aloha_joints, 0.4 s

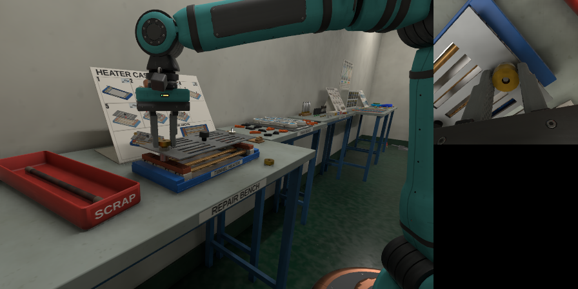R joints -63 6 95 0 79 64, 363 586 92, 0 0 -100, 2 100 0, 28. Camera -136 672 217, 89 -39 -25, -40 -92 3
[-1.095, 0.109, 1.649, 0.001, 1.382, 1.112, 0.26]

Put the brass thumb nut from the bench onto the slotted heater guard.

[-1.088, 0.093, 1.624, 0.001, 1.425, 1.072, 0.40]
